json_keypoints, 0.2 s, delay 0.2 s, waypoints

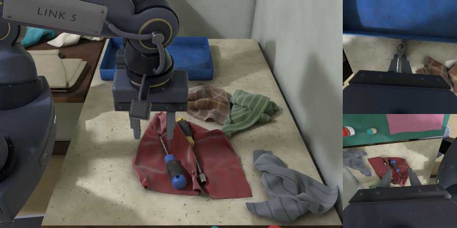R 422 -234 227, 2 19 -98, -99 12 0, 45. L 399 261 17, 0 -1 -100, 99 -12 0, 12. Base. Camera 398 -712 611, 9 80 -59, 99 -11 0
{"right": {"points": [418.9, -257.1, 344.6, 453.9, -238.0, 226.9, 389.3, -230.0, 227.0]}, "left": {"points": [399.4, 261.9, 137.0, 414.7, 258.8, 17.0, 383.1, 262.7, 17.1]}, "base": [0.0, 0.0, 0.000]}

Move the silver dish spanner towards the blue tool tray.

{"right": {"points": [419.3, -257.4, 344.1, 454.2, -238.3, 226.4, 389.6, -230.4, 226.5]}, "left": {"points": [398.0, 259.8, 133.5, 408.5, 259.5, 13.5, 388.7, 261.8, 13.4]}, "base": [0.0, -0.2, -0.001]}
